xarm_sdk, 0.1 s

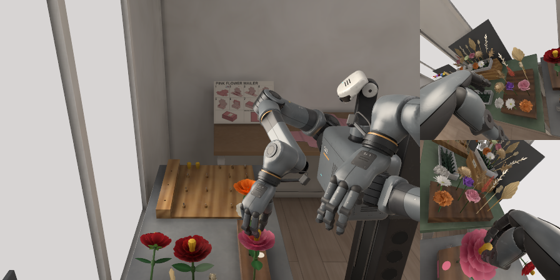R 436 286 264, 0 -1 -100, 73 68 0, 14, tips 16 30 124, 25 60 124, 6 60 125, -14 43 56. L 299 479 472, 1 0 -100, -82 -58 -1, 96, tips 17 13 122, 29 -106 123, 6 -107 125, -18 -107 121. Base. Camera 594 1067 910, -3 -91 -42, -100 4 -1
right.set_servo_cartesian([436.0, 285.9, 264.5, -179.7, 0.5, 132.7])
right.set_gripper_position(120)
right.move_thumb(15.8, 29.9, 123.5)
right.move_index(24.7, 59.7, 123.9)
right.move_middle(5.6, 60.1, 124.7)
right.move_ring(-13.6, 42.8, 56.2)
left.set_servo_cartesian([299.3, 478.6, 471.7, -179.6, 0.0, -54.8])
left.set_gripper_position(850)
left.move_thumb(16.9, 12.6, 122.0)
left.move_index(29.1, -106.0, 123.5)
left.move_middle(5.6, -106.9, 124.6)
left.move_ring(-18.0, -107.0, 121.0)
base.move(0.0, 0.0, 0.0)

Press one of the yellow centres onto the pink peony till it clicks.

right.set_servo_cartesian([436.1, 286.0, 264.5, -179.8, 0.4, 132.7])
right.set_gripper_position(0)
right.move_thumb(18.3, 39.8, 121.3)
right.move_index(24.7, 53.7, 121.9)
right.move_middle(5.6, 56.6, 123.2)
right.move_ring(-13.4, 42.1, 57.0)
left.set_servo_cartesian([299.5, 478.3, 471.7, -179.6, 0.0, -54.8])
